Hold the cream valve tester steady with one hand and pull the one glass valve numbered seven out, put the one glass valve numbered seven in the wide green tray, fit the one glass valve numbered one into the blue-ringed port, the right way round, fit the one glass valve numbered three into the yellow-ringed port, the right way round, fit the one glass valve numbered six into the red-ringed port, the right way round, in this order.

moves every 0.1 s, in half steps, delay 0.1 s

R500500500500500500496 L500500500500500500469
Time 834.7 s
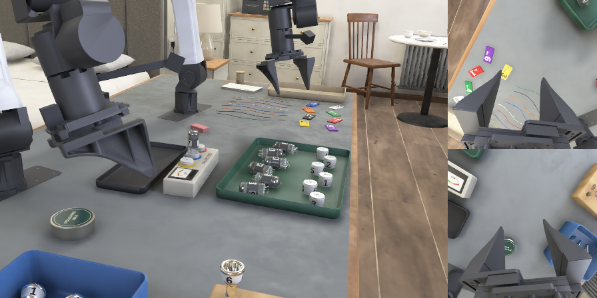C520 R475559388535593493550475417075 L547560524517597483404513477075

R501500504500490500500 L495500493499510498500
R503502508498476501500 L489498481499524496500
R507502514496458499500 L481496469499544492500
R508502518493442498500 L474496456501560489500
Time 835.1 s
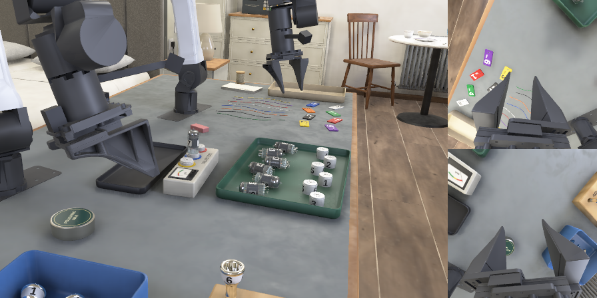C520 R475559389535594496558475423071 L546560522517597481402514487044

R509502520491432499500 L470496451500568487500
R510504522490428497500 L469494447497572486500
R508504523490428495500 L470492449497572484500
R509504526489428493500 L469492447497572484500
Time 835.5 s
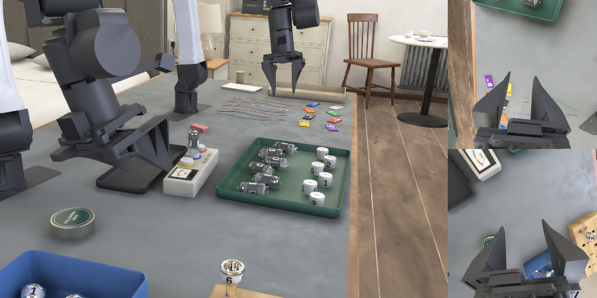C520 R477560393536593505585469458071 L539560513514596474407522531044

R509504526491428493500 L467494448498570482500
R509504526490428491500 L467494448496570482500
R509506526492430488500 L468494450496570482500
R509506526492428488500 L469494447496570482500
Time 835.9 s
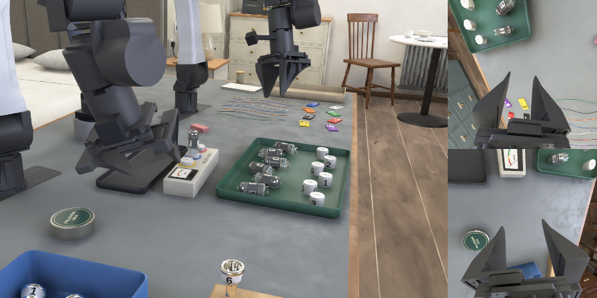C520 R478562398536592516593463504071 L532559504510594467434531569044

R509506526491428486500 L467492448495572480500
R509504526490428484500 L465492449493570481500
R507504527492430484500 L465492449492570482500
R509504526493430481500 L463494447491570480500
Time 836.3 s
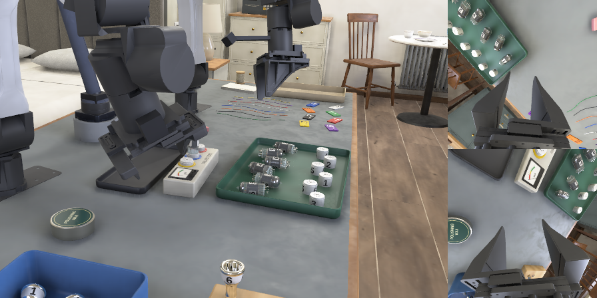C520 R479563403534590526576457549071 L525558495504592461477539589044

R508506525493432479500 L465494447491570480500
R508506525492430477500 L463496447491570480500
R509506526494430477500 L465496447488570479500
R509504526493432475500 L463496447488570479500
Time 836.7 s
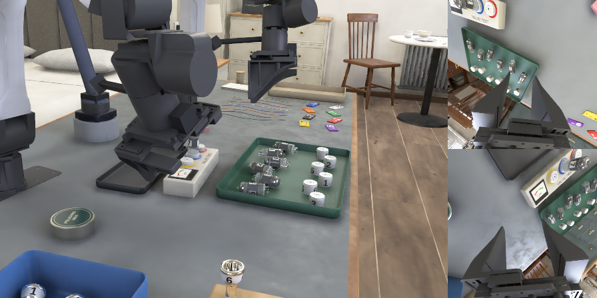C520 R481565407532587537539452579071 L517558486497590456524543587044

R509506526495434474500 L465494447488568479500
R509506526495434472500 L465494449486568479500
R507508527497434472500 L463494449485568480500
R503508528498434471500 L463496449484568478500
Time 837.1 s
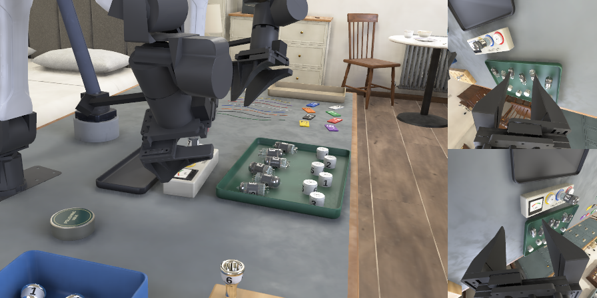C520 R482566412529584546492454588071 L510557477489587453566542563044

R502510529498434471500 L463496447484568478500
R502510529500436468500 L463494447482568479500
R502510529499436466500 L461494448482568479500
R500510530500438464500 L461496450480568479500
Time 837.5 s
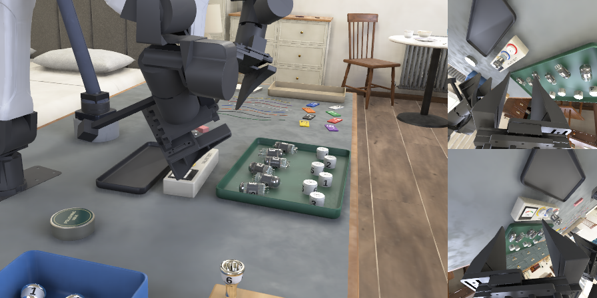C520 R483567417524579556446463576071 L503556468479585451591535522044

R500508532500438462500 L460498450481568481500
R502504529501440461500 L458498451481566481500
R503500527501444461500 L456498454479566482500
R502500525503452465500 L457496456479566482500
